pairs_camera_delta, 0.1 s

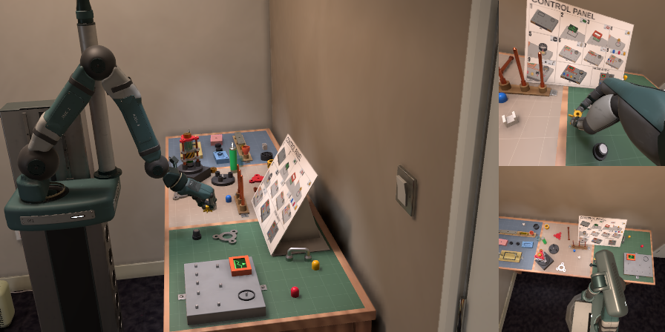R -138 135 1824, 18 66 73, 95 7 -30, 2, tips 15 34 124, 16 58 125, 7 44 64. Base. Camera 867, -4 -93 -36

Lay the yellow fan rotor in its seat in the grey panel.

position x=+32 y=+4 z=-44 rotation rx=+0.3 ry=+5.3 rz=+2.1 grip=-2 thumb thumb_x=+1 thumb_y=+14 thumb_z=-5 index index_x=+2 index_y=-14 index_z=-5 middle middle_x=+0 middle_y=+0 middle_z=-1 | base forward=+0 left=+0 turn_left=+0.0
